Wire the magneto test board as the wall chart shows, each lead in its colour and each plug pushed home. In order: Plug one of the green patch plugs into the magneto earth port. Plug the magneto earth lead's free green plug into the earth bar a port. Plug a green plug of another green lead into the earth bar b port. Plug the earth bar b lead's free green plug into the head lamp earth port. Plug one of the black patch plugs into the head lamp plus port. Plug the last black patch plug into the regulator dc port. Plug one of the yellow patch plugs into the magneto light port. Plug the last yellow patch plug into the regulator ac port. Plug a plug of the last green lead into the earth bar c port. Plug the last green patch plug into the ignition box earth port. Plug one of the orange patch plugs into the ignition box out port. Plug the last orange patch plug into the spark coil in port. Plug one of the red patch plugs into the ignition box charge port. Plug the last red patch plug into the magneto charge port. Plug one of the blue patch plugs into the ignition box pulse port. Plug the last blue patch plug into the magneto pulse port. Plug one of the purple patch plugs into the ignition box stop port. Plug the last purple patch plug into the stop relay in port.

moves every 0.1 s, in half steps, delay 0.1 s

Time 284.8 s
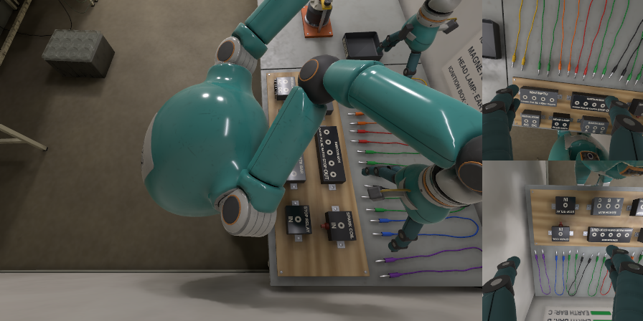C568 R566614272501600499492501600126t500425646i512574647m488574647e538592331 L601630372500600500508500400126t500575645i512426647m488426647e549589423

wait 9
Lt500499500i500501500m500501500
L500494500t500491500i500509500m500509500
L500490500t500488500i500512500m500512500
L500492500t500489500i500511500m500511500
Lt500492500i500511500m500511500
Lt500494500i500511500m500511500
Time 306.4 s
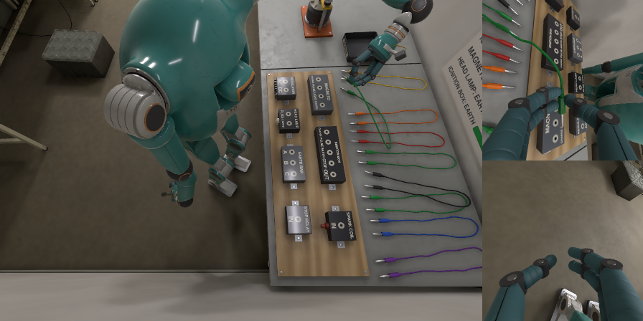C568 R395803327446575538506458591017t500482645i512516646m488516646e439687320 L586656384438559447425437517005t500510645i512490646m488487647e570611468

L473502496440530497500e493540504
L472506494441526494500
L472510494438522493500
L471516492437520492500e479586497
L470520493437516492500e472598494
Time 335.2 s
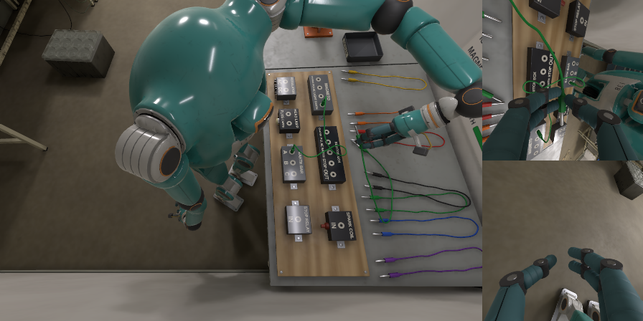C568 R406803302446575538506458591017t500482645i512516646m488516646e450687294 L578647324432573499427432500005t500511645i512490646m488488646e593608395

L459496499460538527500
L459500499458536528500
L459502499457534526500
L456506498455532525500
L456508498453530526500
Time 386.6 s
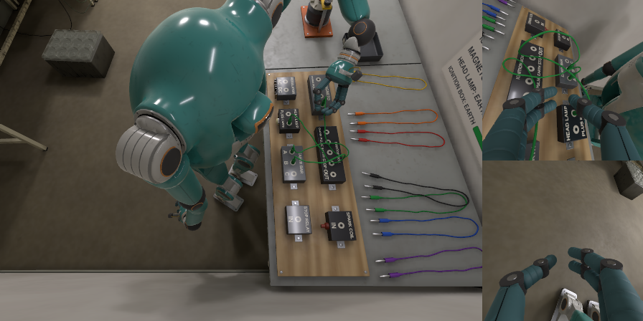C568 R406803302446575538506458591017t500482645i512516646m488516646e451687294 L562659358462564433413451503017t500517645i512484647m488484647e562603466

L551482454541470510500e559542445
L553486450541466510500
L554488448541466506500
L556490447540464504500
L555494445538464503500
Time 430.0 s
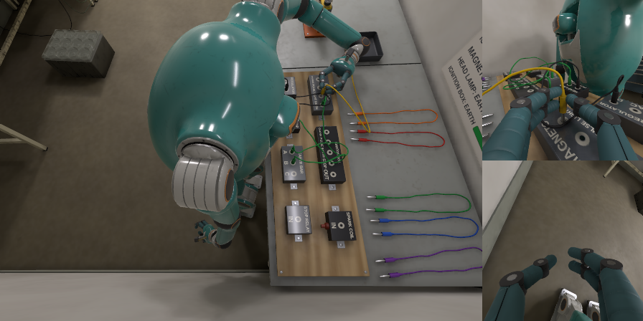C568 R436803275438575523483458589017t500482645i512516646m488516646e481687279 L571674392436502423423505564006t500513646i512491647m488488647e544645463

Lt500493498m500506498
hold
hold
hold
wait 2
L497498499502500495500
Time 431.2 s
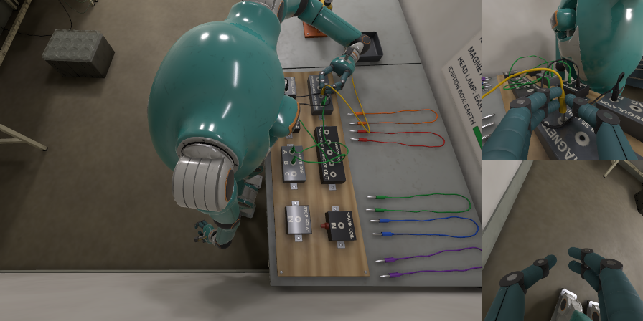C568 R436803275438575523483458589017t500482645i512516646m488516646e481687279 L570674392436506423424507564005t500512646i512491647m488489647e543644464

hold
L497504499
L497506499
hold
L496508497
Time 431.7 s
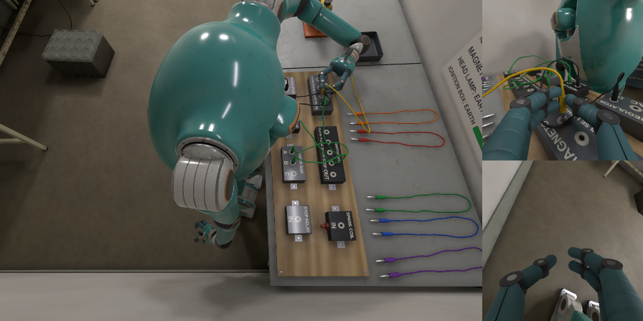C568 R436803275438575523483458589017t500482645i512516646m488516646e481687279 L570674392436506423423507564005t500512646i512491647m488489647e543644464

hold
L497508499
L496508500
L496508500
L497508499
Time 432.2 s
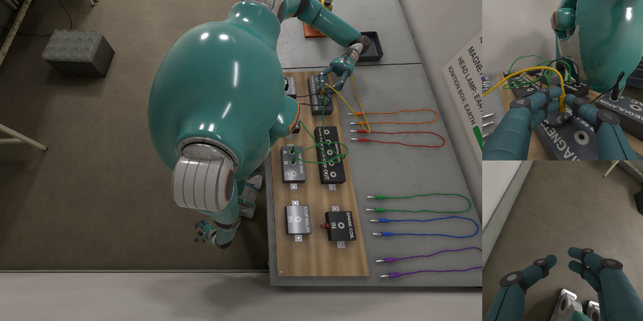C568 R436803275438575523483458589017t500482645i512516646m488516646e481687279 L570675392436506423423507564005t500512646i512491647m488488647e543644464

hold
hold
L501504502496500506500
L504502503492500511500
L505504502
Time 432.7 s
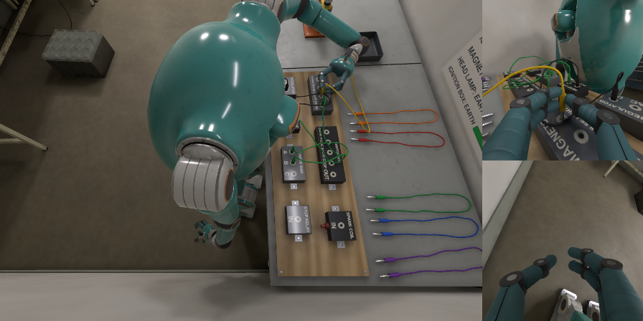C568 R436803275438575523483458589017t500482645i512516646m488516646e481687279 L570675392436501423423506564004t500511646i512491647m488489647e543646462

L503504501499500503500
hold
L498502501
L498504501
L497504499
L496506497
hold
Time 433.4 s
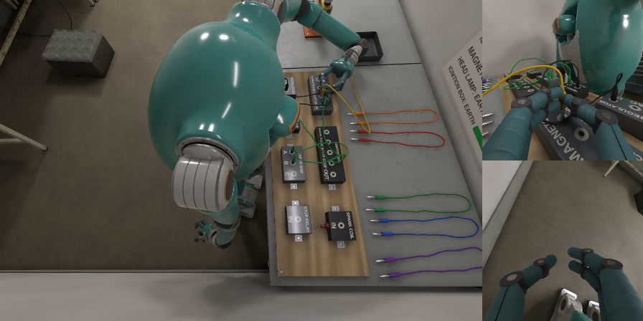C568 R436803275438575523483458589017t500482645i512516646m488516646e481687279 L571675392436500423423506564000t500509645i512493646m488490647e543647462

L496508500
hold
hold
L498510501
L496510500
hold
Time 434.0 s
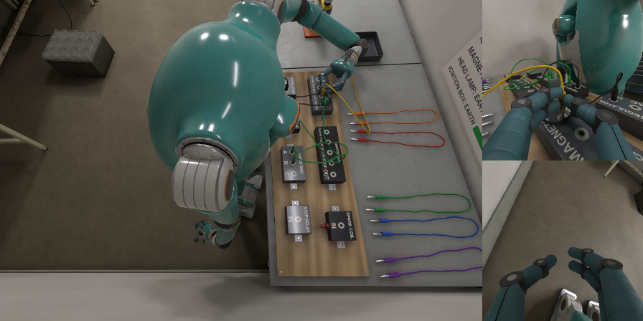C568 R436803275438575523483458589017t500482645i512516646m488516646e481687279 L571676393436499423423506563000t500508645i512493646m488490646e543647462

hold
hold
hold
hold
Lt500498500m500504499
Lt500499500i500501500m500501500
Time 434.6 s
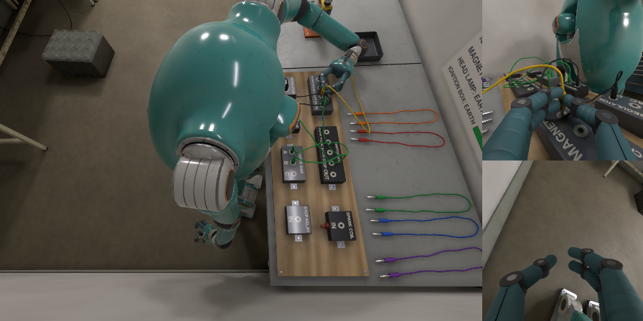C568 R436803275438575523483458589017t500482645i512516646m488516646e481687279 L571676393436500423423506563000t500508644i512493646m488490647e543647462

Lt500501500i500499500m500499500
Lt500502500i500498500m500498500
Lt500504500i500496500m500497500
Lt500505500i500495500m500496500
Lt500505500i500495501m500496500
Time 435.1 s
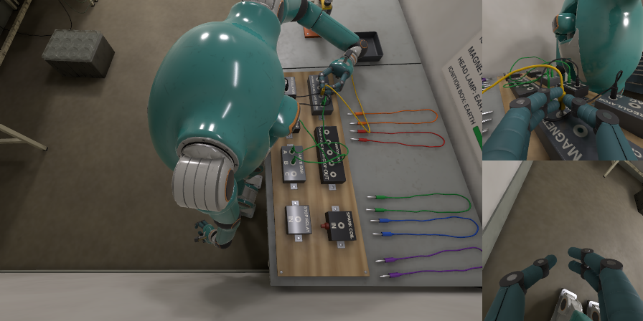C568 R436803275438575523483458589017t500482645i512516646m488516646e481687279 L571677393436500423423506564004t500511645i512491646m488487647e543647462

Lt500502500i500496501
Li500497501m500499500
Li500498500m500501500
Li500500499
Li500501500
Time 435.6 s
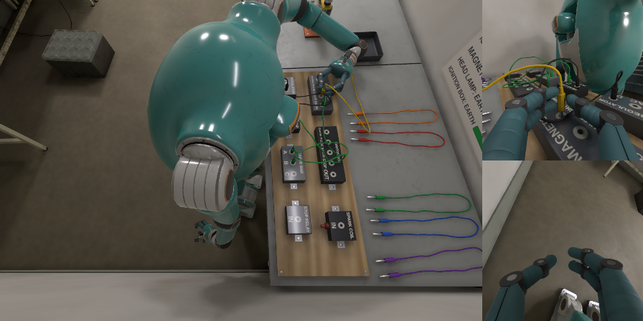C568 R436803275438575523483458589017t500482645i512516646m488516646e481687279 L570677392436500423423506564011t500514645i512486647m488484647e543647462

L500500500502500499500t500501500i500499500
L498490496514500493500i500499500
L496482493525500487500t500498501i500504500m500505500
L497486495519500488500t500497501e502460521
L499498498t500497501m500503500
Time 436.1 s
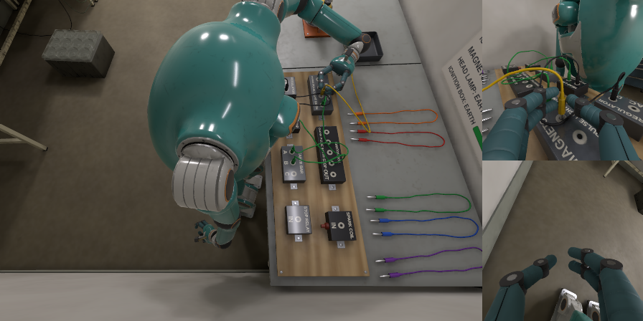C568 R436803275438575523483458589017t500482645i512516646m488516646e481687279 L570675391437513424423503564009t500513645i512488646m488486647e543642465

L500502500t500502500i500505500m500500499
L500504500t500493497i500505498m500507497
Lt500479489i500515493m500518492
Lt500467480i500524487m500527487
L500504500t500465477i500526485m500530485
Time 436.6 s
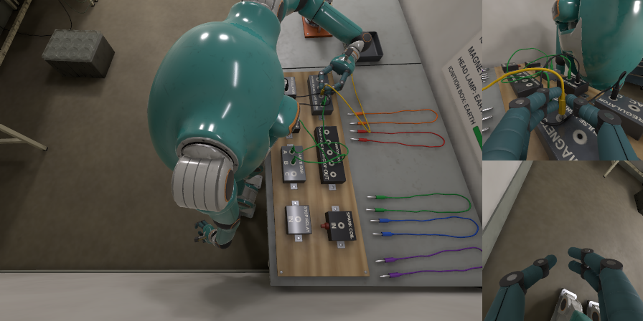C568 R436803275438575523483458589017t500482645i512516646m488516646e481687279 L570675391437514424423503564005t500511645i512491646m488488646e543640466

L500508500
L500514500
L499518503m500529484
L498522501
L497522499
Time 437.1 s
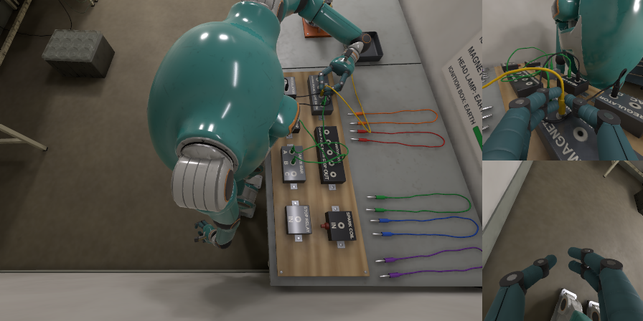C568 R436803275438575523483458589017t500482645i512516646m488516646e481687279 L570677391437514424423504564004t500511645i512491646m488488647e543642465

L497520499
L496518502
L496518502
L496520502
hold
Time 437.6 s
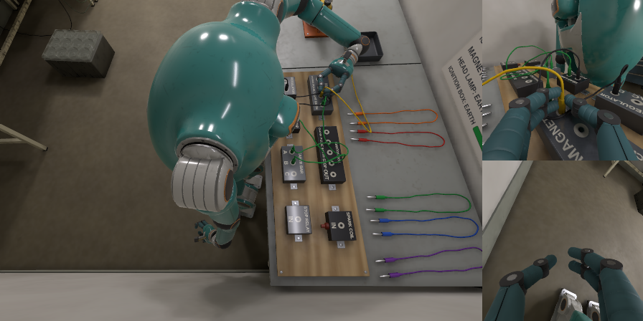C568 R436803275438575523483458589017t500482645i512516646m488516646e481687279 L570678391437513424423504564004t500511644i512491646m488488647e543643464

hold
L496510502t500470481i500524487m500526486
L496502502t500483491i500512494m500515493
L501500506t500500499i500498499m500501499
L507496514t500507501i500494500m500496500
L520484526t500507501i500493500
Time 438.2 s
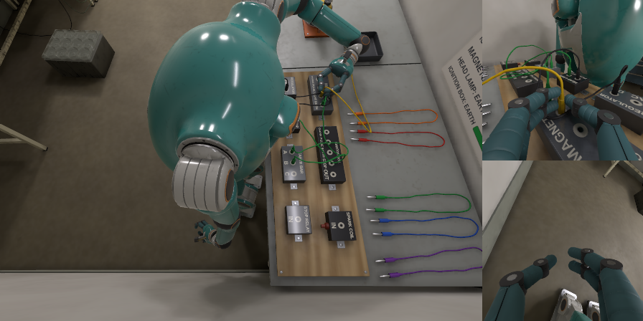C568 R436803275438575523483458589017t500482645i512516646m488516646e481687279 L570678392437514424423503564007t500512644i512488646m488486647e543642465

L530470536504500500500t500506501m500497499
L533458539519498497500i500498501m500498500
L534448536533496494500t500501500m500499500
L532444533545494491500t500499500i500501500
L531446534553490489500t500499500e506394526
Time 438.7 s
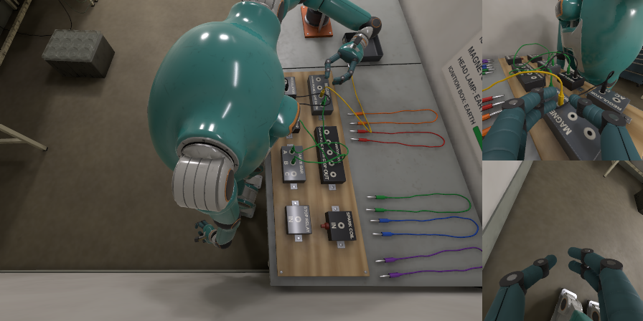C568 R436803275438575523483458589017t500482645i512516646m488516646e481687279 L578668402439529426422495562018t500518645i512483647m488483646e546627470

L531450534554488488500e504388521
L532454533554486486500
L534462532555482485500
L535464534554480483500
L536472535554478482500
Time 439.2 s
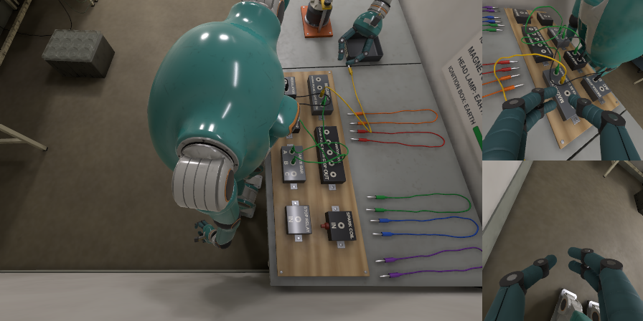C568 R436803275438575523483458589017t500482645i512516646m488516646e481687279 L588657411455570445413477543016t500517645i512484646m488483646e546599472

L538480535550476479500
L539490536549474477500
L539498536548474475500
L539510536545474475500
L540522538541474475500
